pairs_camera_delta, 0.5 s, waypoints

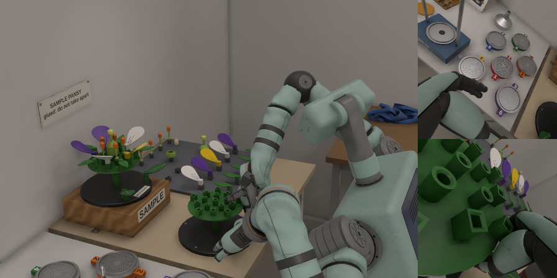R 113 214 1631, 14 88 45, -24 -41 88, 2, tips 13 28 105, 14 48 106, 5 37 57. L 53 196 1136, 6 8 100, 71 -70 1, 81, tips 13 10 103, 18 -89 104, 3 -89 105. Base. Camera 1680, -3 -91 -41

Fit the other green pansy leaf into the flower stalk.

R: position x=+1 y=+11 z=+4 rotation rx=-1.9 ry=-2.7 rz=+6.3 grip=-2 thumb thumb_x=+1 thumb_y=+4 thumb_z=-1 index index_x=+1 index_y=-4 index_z=-1 middle middle_x=+0 middle_y=+0 middle_z=+0 | L: position x=+0 y=+0 z=+0 rotation rx=-0.1 ry=+0.0 rz=+0.0 | base forward=+0 left=+0 turn_left=+0.0
